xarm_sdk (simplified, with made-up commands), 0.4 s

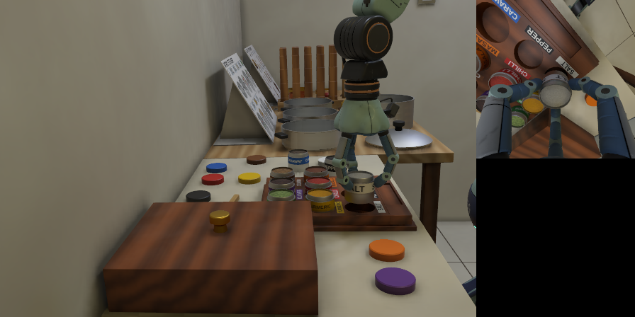R 284 195 83, 0 1 -100, -35 94 1, 47, tips 0 -32 145, 26 16 145, -28 16 145. Base. Camera 300 1046 367, 23 -93 -27, -97 -23 -6
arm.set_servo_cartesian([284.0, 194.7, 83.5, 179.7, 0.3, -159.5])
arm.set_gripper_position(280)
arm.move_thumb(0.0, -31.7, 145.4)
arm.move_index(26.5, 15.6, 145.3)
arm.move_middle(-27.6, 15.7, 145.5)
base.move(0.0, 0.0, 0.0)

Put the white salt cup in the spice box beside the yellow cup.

arm.set_servo_cartesian([283.1, 195.2, 69.3, 179.7, 0.3, -159.5])
arm.set_gripper_position(190)
arm.move_thumb(0.0, -11.2, 137.4)
arm.move_index(1.5, 1.4, 133.3)
arm.move_middle(-1.5, 0.7, 132.5)
base.move(-0.2, -0.1, 0.0)
